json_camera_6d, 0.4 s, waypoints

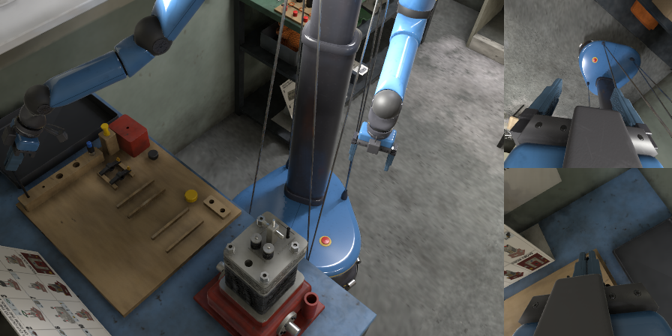R -639 -10 1372, -54 70 47, -46 -71 54, 6. L 342 -23 1502, -2 63 78, -93 -29 21, 94. Base. Camera 2040, 2 -63 -78
{"right": {"position": [-0.639, -0.010, 1.372], "rotation": [-0.710, -0.075, -0.700, -0.456, -0.708, 0.539], "gripper": 0.006}, "left": {"position": [0.342, -0.023, 1.502], "rotation": [-0.356, 0.722, -0.594, -0.934, -0.290, 0.207], "gripper": 0.094}, "base": [0.000, 0.000, 0.000]}

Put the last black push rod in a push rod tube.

{"right": {"position": [-0.637, -0.027, 1.349], "rotation": [-0.710, -0.076, -0.700, -0.456, -0.708, 0.539], "gripper": 0.000}, "left": {"position": [0.342, -0.023, 1.502], "rotation": [-0.356, 0.721, -0.594, -0.934, -0.290, 0.208], "gripper": 0.094}, "base": [0.000, 0.000, 0.000]}
